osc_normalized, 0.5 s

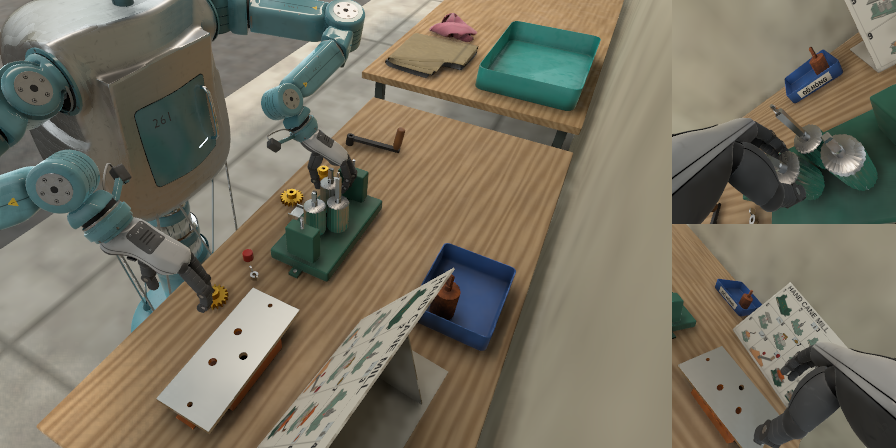R 442 -335 231, 0 0 -100, 99 16 1, 76, tips 15 1 125, 22 92 126, 4 93 126. L 442 128 111, 0 0 -100, -94 -35 0, 42, tips 15 -19 124, 21 -76 125, 4 -75 125. Base. Camera 861 -609 797, -35 63 -69, 87 49 1

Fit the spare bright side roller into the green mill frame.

[0.000, 0.000, 0.000, 0.000, 0.000, 0.000, -0.58, 0.000, 0.000, 0.000, 0.000, 0.000, 0.000, 0.000, 0.000, 0.000, 0.002, 0.000, -0.065, 0.000, 0.000, 0.000, 0.44, 0.000, 0.000, 0.000, 0.000, 0.000, 0.000, 0.000, 0.000, 0.000, 0.000, 0.000, 0.000]
